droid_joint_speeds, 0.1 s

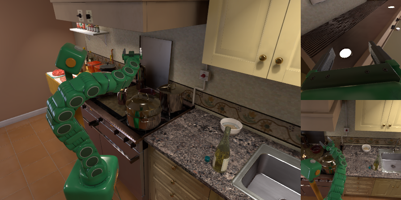R joints -35 -7 10 31 -80 -18 62, 277 417 644, -5 96 29, -100 -5 -2, 94. Camera 441 -810 928, -4 88 -47, 100 4 -1

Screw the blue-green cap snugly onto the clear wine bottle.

[0.22, 0.09, 0.20, 0.11, 0.58, 0.18, -0.42, 0.00]
